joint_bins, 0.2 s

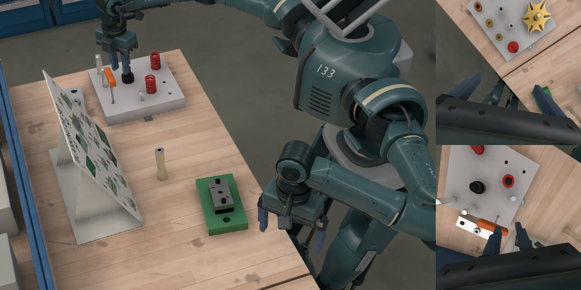R joints 84 63 -74 80 -94 101 -21, 497 -431 175, -1 1 -100, -61 80 1, 30. L joints 98 82 -77 121 -77 107 -98, 337 360 244, 0 -2 -100, 66 -75 1, 110. Torso joints 427. Base. Camera 769 1204 1343, -24 -70 -67, -94 34 -3

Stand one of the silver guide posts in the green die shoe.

130 123 128 90 121 124 84 69 128 128 128 128 128 128 128 255 128 128 128 128
